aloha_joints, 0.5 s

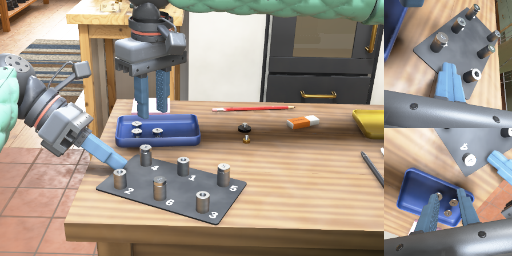R joints 91 44 -87 95 -89 93 52, 830 -223 897, 1 0 -100, 2 100 0, 29. L joints 69 11 -63 66 116 -102 -65, 803 -128 838, -66 -48 -58, -71 64 28, 0. Torso joints 512. Camera 234 258 1227, 65 -62 -43, -69 -73 1
[1.199, 0.184, -1.092, 1.146, 2.028, -1.779, -1.134, 0.00, 1.594, 0.768, -1.523, 1.664, -1.555, 1.624, 0.913, 0.27, 0.512]

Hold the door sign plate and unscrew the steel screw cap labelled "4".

[1.198, 0.182, -1.097, 1.144, 2.022, -1.778, -1.135, 0.00, 1.576, 0.747, -1.533, 1.754, -1.558, 1.607, 1.995, 0.27, 0.513]
